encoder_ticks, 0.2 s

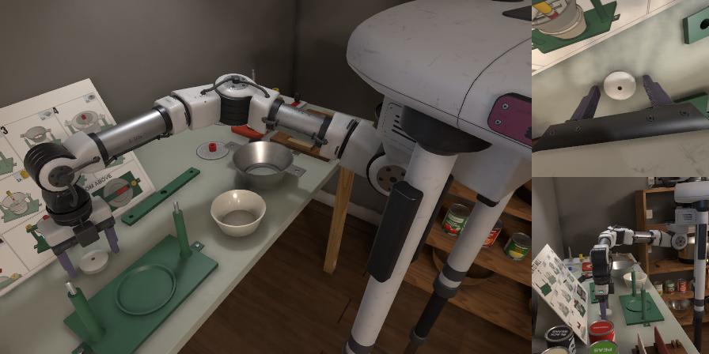R joints -27 101 -95 76 -78 87 -90, 495 554 815, 0 1 -100, 21 -98 -1, 75. Torso joints 499. Base. Camera -64 517 1360, 66 -44 -61, -56 -83 1
1738,3201,962,2914,1161,3037,1026,75,499,0,0,2048

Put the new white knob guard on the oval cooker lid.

1738,3201,962,2914,1161,3037,1026,45,499,0,0,2048
